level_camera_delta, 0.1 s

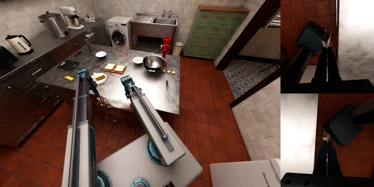R -49 683 425, 20 95 -23, -26 -17 -95, 3. L -384 683 519, 21 95 -22, 27 16 95, 3. Camera 721, 0 78 63, 100 0 0

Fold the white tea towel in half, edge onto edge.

R500515500499500499497 L499515500499500499497
